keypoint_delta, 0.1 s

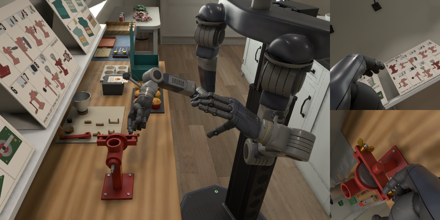R -96 577 793, 5 0 -100, -47 88 -2, 26, tips 15 16 124, 15 72 125, 7 43 74, -10 40 66, -21 39 60. L 114 399 594, -88 40 28, 39 92 -6, 96, tips 15 12 123, 21 -106 124, 4 -106 125, -13 -107 122, -28 -104 102. Base. Camera 781, 1 54 84, 100 -2 0

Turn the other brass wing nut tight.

R495520500503496499498504499t500499500i500502500m500500499r500500499l500500500 L499501499
